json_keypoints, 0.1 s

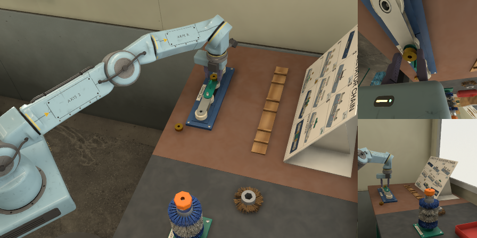R 787 60 66, 0 0 -100, 56 -83 0, 34. Base. Camera 245 -832 1056, 26 61 -75, 87 -49 -10
{"arm": {"points": [787.5, 59.8, 185.9, 771.9, 82.4, 66.0, 802.3, 37.2, 65.9]}, "base": [0.0, 0.0, 0.000]}

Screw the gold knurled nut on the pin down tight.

{"arm": {"points": [787.5, 59.8, 185.9, 781.4, 68.2, 65.9, 792.8, 51.3, 65.9]}}
